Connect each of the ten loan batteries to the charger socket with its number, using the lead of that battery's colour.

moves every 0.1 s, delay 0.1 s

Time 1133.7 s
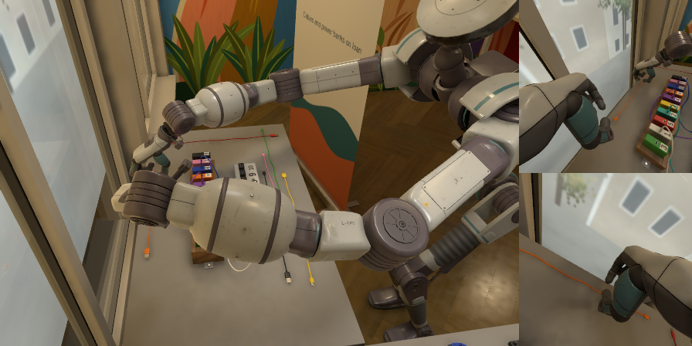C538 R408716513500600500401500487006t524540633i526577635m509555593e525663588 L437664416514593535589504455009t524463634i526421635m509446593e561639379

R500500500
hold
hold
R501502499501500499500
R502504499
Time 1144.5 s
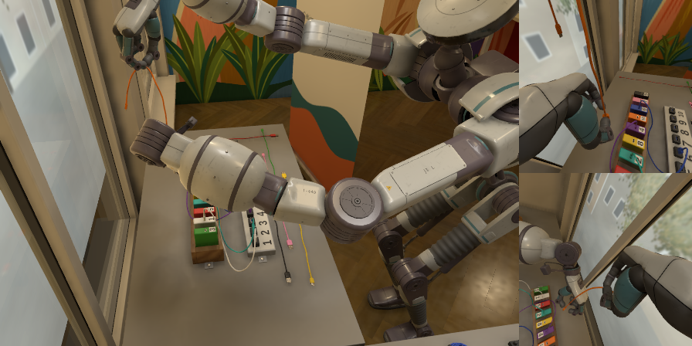C538 R430597474500600500441500419000t524550634i528566636m509555579e519601555 L440668471526591532573503432009t524463634i526421635m509446593e548643399

hold
hold
hold
L501500500t500497500i500502500
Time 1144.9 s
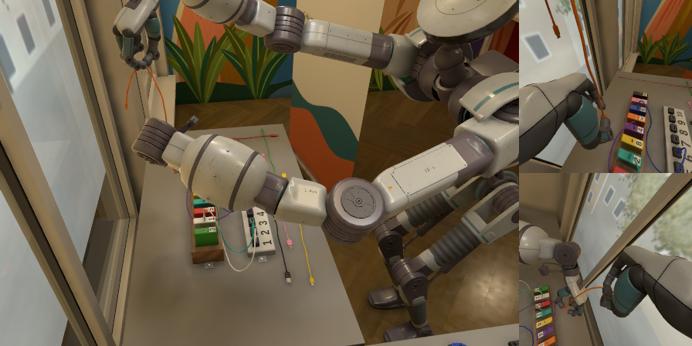C538 R430597474500600500441500419000t524550634i528566636m509555579e519601555 L440668471526591532573503432009t524463634i526421635m509446593e548643399

Lt500494500i500505500
hold
Li501505500
Lt500498500i501505500
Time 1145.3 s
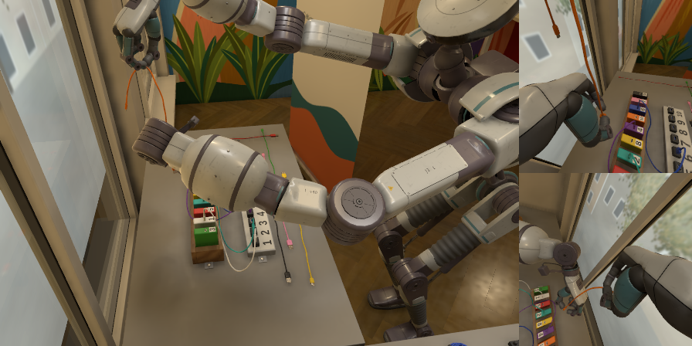C538 R430597474500600500441500419000t524550634i528566636m509555579e519601555 L441668471526591532573503432002t524458633i526425635m509446593e548643399

Lt500498500i501505500
Lt500497500i500505500
Lt500496500i500505500
Lt500500499i500501499
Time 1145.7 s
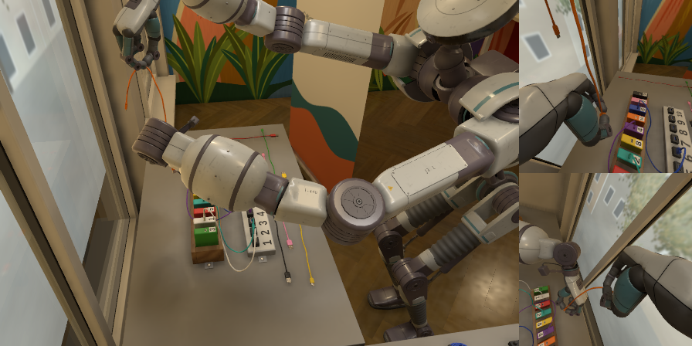C538 R430597474500600500441500419000t524550634i528566636m509555579e519601555 L441668471526591532573503432000t524456634i527430636m509446593e548643399

Lt501492495i502508495m500500498
Lt502483490i503516489m500501496
Lt504477486i505521486
Lt503478487m500500496
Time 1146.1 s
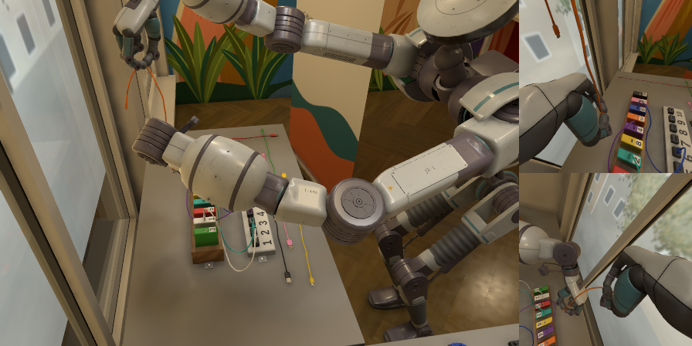C538 R430597474500600500441500419000t524550634i528566636m509555579e519601555 L441668471526591532573503432000t524454632i529432635m509447591e548643399

Lt504477487i503522486m500500496
Lm500500496
Li505522485m500500496
Lm500500496
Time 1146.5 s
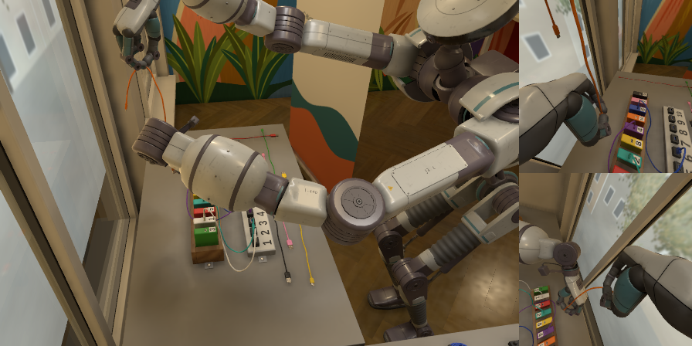C538 R430597474500600500441500419000t524550634i528566636m509555579e519601555 L441668471526591532573503432000t523454633i527432636m509447586e548643399

R500501501500501500500 L500498498
R501505505497505498500 L502490489499497500500m500500496
R502510509494509495500 L504479478497494501500
R503514513492512493500 L506471469496492501500
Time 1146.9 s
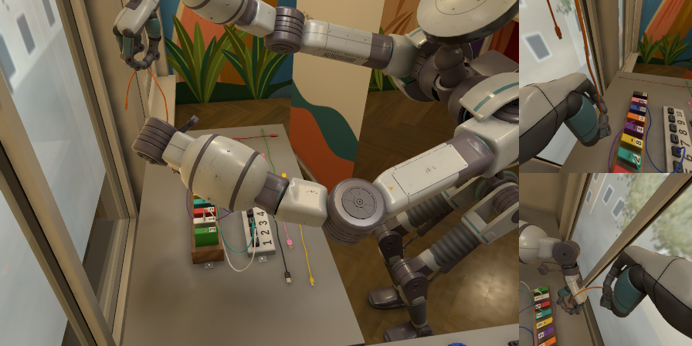C538 R431599475502600497437499422000t524550634i528566636m509555579e518604559 L441665468525591532575502434000t523454633i527432636m509446581e550641395

R505515513491513493500 L508469466496491501500m500498498
R504516514490514493500 L508468465496491501500e516480473
R504516513490514493500 L508466467495491501500
R504517512490514492500e501525528 L507464469495490501500
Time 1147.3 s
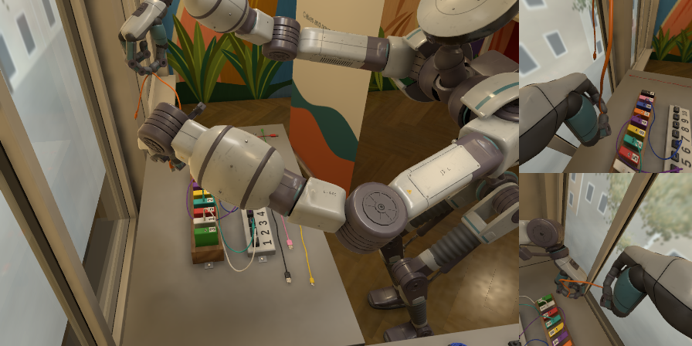C538 R433605480510598483423496437000t524549634i528566636m509555579e517616571 L444652454519594529583500444000t523454633i527432636m509445579e556633384

R505517511490513492500 L507462472495489501500
R505516508489513492500 L507459475494489501500
R505517505488512493500 L507458478494488501500
R506517501487511493500 L506456483494487501500e508470492
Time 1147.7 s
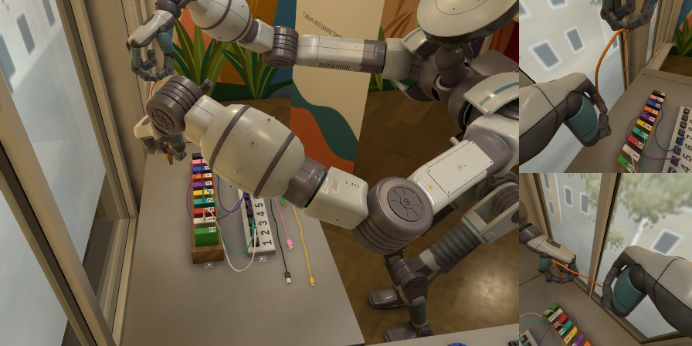C538 R435611483515593465411497454000t524549634i528566636m509555579e518627581 L447635442513596524591498458000t523454633i527432636m509444579e561623378

R507517497486509493500 L505455487493487501500e505467497
R507517493485508494500 L504453494493487501500e504467501
R507517489484507494500 L504452499493487502500e501466505
R508518486484507494500 L503453505493487501500e498466511
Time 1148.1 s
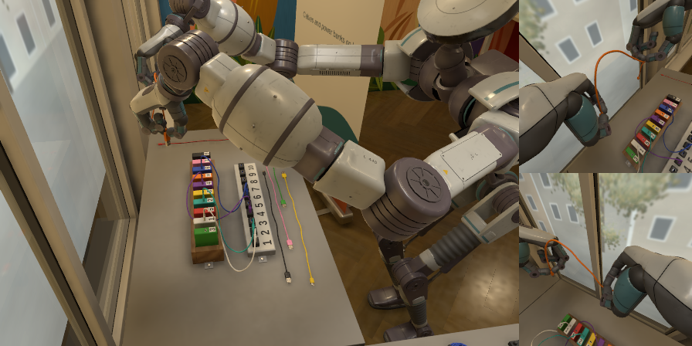C538 R438618481517582445406497467000t524550634i528566636m509555579e520642587 L449616437508598518597496478000t523454633i527432636m509444579e563609378

R508515484483506495500 L502451510493487502500e495462516
R508516483483505495500 L501454514493487502500e495463519
R508517482483505495500 L501455518493487502500
R509516482483505495500 L500458521493488501500
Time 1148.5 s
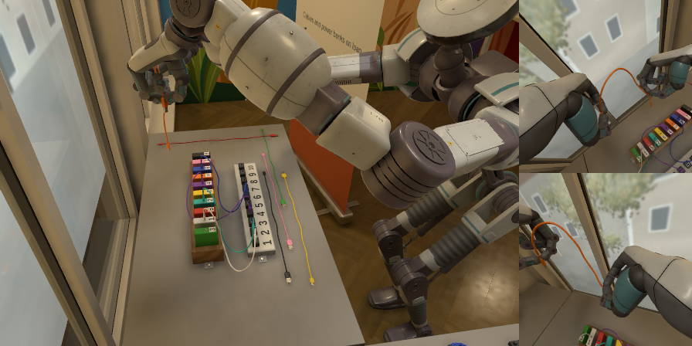C538 R442624473517565426403498476000t524550634i528566636m509555579e523658588 L449596441503600509600497497000t523454633i527432636m509444579e561594386

R508517483483505496500 L500461523494489501500
R507514485485505496500 L499468521495490501500
R506511488489504497500 L499475517496492501500
R504505492494502498500 L500486509
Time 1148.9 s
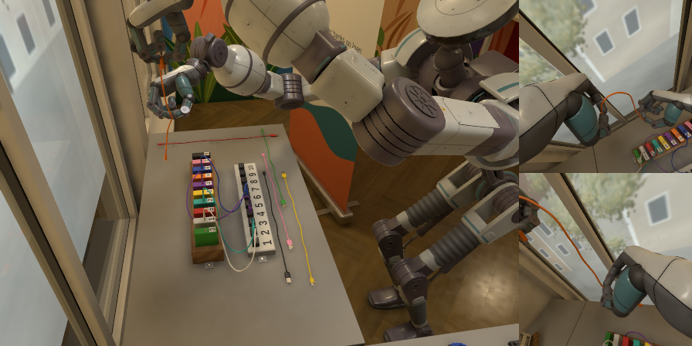C538 R445629466514545412401500484000t524550634i528566636m509555579e528672587 L449581449501600502599499513000t523454633i527432636m509444579e557583398

R501503496
R500500498499500500500
hold
hold
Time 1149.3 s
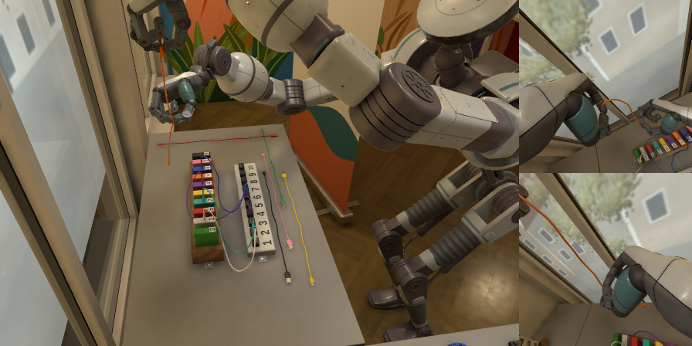C538 R445630464514542410401500485000t524550634i528566636m509555579e528674586 L449578450500600501599500515000t523454633i527432636m509444579e557582399

R500500501
hold
Rt502510494
Rt501503496i501497496m500499504
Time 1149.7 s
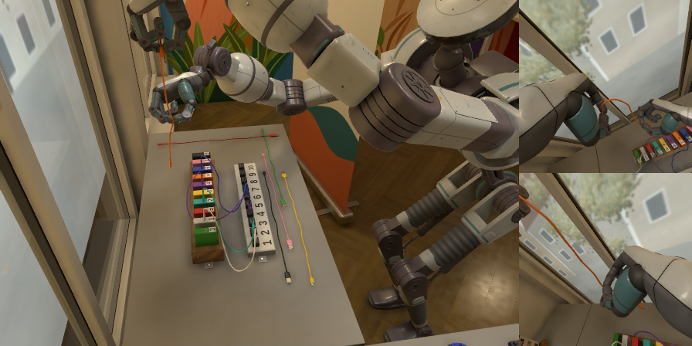C538 R445630465514542410401500485000t524549634i528566636m509555579e528674586 L449578451500600501599500515000t523454633i527432636m509444579e557582399

Rt500494499i499508499m500498509
Rt500488500i498513500m500500509
Rt500487502i498514501m499500508
Rt500492501i499508501m499501506
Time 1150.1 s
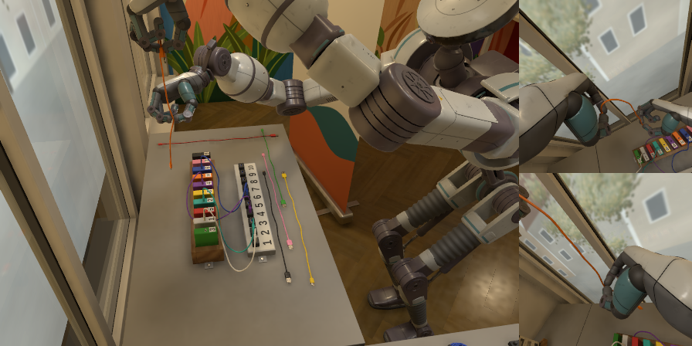C538 R445630465514542410401500485002t524542633i527575635m509554588e528674586 L449578451500600501599500515000t523454633i527432636m509444579e557582398

hold
Rt500500499
Rm500500501
hold
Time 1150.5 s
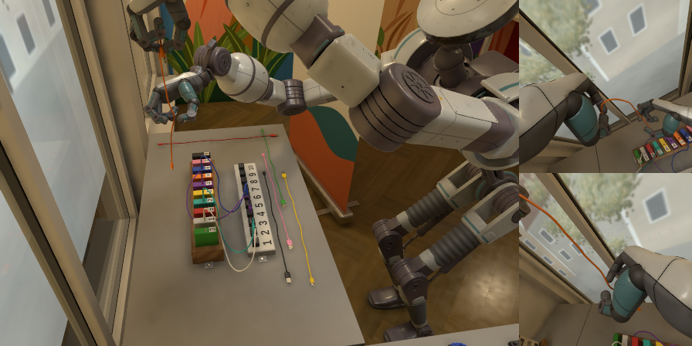C538 R445630464514542410401500485010t524537633i526580636m508555592e528674586 L449578451500600501599500515000t523454633i527432636m509444579e557582398

R499498504
R497492518e500492513
R495491530503499501500 Lt506477487i505522484
R493500534508498503500 L500499501
